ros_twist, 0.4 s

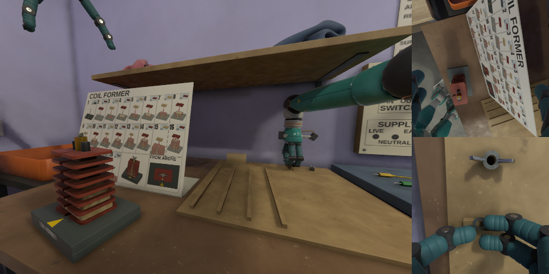R 684 -361 18, -1 2 -100, -97 25 1, 5, tips 0 -13 130, 12 11 131, -12 6 130. L 563 292 400, 14 -5 -99, 75 -64 14, 126, tips 0 75 145, 12 -74 147, -12 -74 147. Base. Head -3 6. Camera 183 -5 182, 99 -6 -10, -6 -100 0

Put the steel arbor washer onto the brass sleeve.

right_twist: {linear: {x: 0.000, y: 0.001, z: 0.031}, angular: {x: 0.00, y: 0.00, z: 0.00}}
right_gripper: {position: 0.001}
right_thumb: {thumb_x: 0.000, thumb_y: 0.000, thumb_z: 0.000}
right_index: {index_x: 0.000, index_y: 0.000, index_z: 0.000}
right_middle: {middle_x: 0.000, middle_y: 0.000, middle_z: 0.000}
left_twist: {linear: {x: 0.000, y: 0.000, z: 0.000}, angular: {x: 0.00, y: 0.00, z: 0.00}}
left_gripper: {position: 0.126}
left_thumb: {thumb_x: 0.000, thumb_y: 0.000, thumb_z: 0.000}
left_index: {index_x: 0.000, index_y: 0.000, index_z: 0.000}
left_middle: {middle_x: 0.000, middle_y: 0.000, middle_z: 0.000}
cmd_vel: {linear: {x: 0.000, y: 0.000}, angular: {z: 0.000}}
head: {pan: 0.00, tilt: 0.00}
